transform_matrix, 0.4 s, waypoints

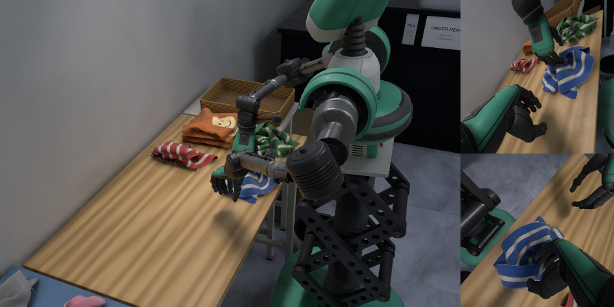R 328 13 72, -2 -50 -87, 3 86 -50, 40, tips 15 19 124, 21 74 125, 4 74 125, -12 75 122, -28 77 109. L 323 240 91, 0 0 -100, -70 71 -1, 30, tips 15 -24 124, 21 -70 126, 4 -69 126, -13 -70 122, -28 -72 109. Base. Camera -93 1294 978, 31 -78 -55, -94 -35 -3
right matrix: -0.999 0.034 -0.020 0.328 0.039 0.864 -0.501 0.013 0.000 -0.502 -0.865 0.072; gripper: 0.040; thumb: 0.015 0.019 0.124; index: 0.021 0.074 0.125; middle: 0.004 0.074 0.125; ring: -0.012 0.075 0.122; little: -0.028 0.077 0.109
left matrix: -0.712 -0.703 0.002 0.323 -0.703 0.712 -0.005 0.240 0.002 -0.005 -1.000 0.091; gripper: 0.030; thumb: 0.015 -0.024 0.124; index: 0.021 -0.070 0.126; middle: 0.004 -0.069 0.126; ring: -0.013 -0.070 0.122; little: -0.028 -0.072 0.109
base: 0.000 0.000 0.000

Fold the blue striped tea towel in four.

right matrix: -0.999 0.034 -0.020 0.333 0.039 0.864 -0.501 0.007 0.000 -0.502 -0.865 0.046
left matrix: -0.711 -0.703 0.003 0.323 -0.703 0.711 -0.004 0.240 0.001 -0.005 -1.000 0.092; index: 0.021 -0.069 0.126; middle: 0.004 -0.070 0.126; ring: -0.013 -0.069 0.122; little: -0.028 -0.071 0.109
